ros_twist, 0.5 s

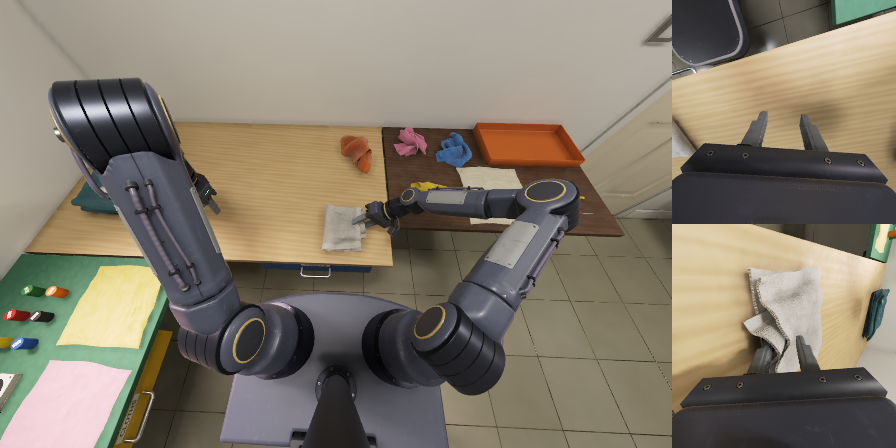R 465 -60 804, -1 72 -70, 0 70 72, 34. L 421 428 942, 0 0 -100, 33 94 0, 46. Base. Head 3 60. Camera 40 3 1545, 49 3 -87, 5 -100 0

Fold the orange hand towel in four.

right_twist: {linear: {x: -0.003, y: -0.009, z: 0.001}, angular: {x: -0.02, y: -0.02, z: 0.00}}
right_gripper: {position: 0.034}
left_twist: {linear: {x: 0.000, y: 0.000, z: 0.000}, angular: {x: 0.00, y: 0.00, z: 0.00}}
left_gripper: {position: 0.046}
cmd_vel: {linear: {x: 0.000, y: 0.000}, angular: {z: 0.000}}
head: {pan: 0.00, tilt: 0.00}
